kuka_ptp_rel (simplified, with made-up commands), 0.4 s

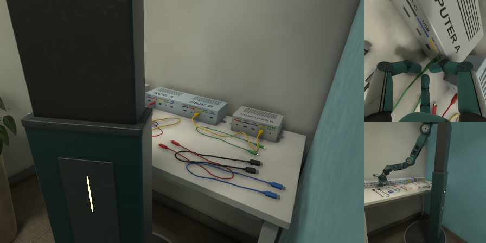R joints -19 19 58 23 -46 84, 572 141 34, 50 -24 -83, -3 -97 25, 18, tips 0 -17 136, 15 9 136, -15 9 136. Torso joints 811. Base. Camera -549 -210 454, 90 4 -43, 7 -100 5

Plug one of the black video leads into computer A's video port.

PTP_REL {A1 -0.78, A2 -1.71, A3 3.96, A4 -1.31, A5 -1.76, A6 2.14}
GRIP(20.8)
SET_thumb({thumb_x 0.0, thumb_y -2.7, thumb_z 0.3})
SET_middle({middle_x -0.7, middle_y 1.3, middle_z 0.0})
